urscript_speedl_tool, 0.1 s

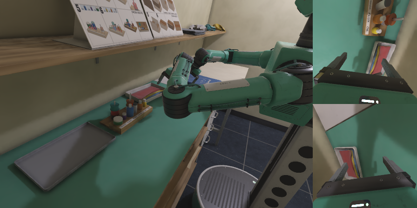R 241 395 1123, -34 91 24, 74 42 -53, 110. L 99 393 925, -34 91 24, -74 -42 53, 110. Base. Camera 546, 5 48 88, 99 -10 0

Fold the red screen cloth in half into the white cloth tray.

speedl(in_tool([0.008, 0.075, -0.040, -0.10, 0.00, -0.08]), a=5) # right
rq_move(0) # right
speedl(in_tool([0.010, -0.089, -0.048, 0.10, -0.01, -0.06]), a=5) # left
rq_move(0) # left
set_base([0.000, 0.000, 0.00])
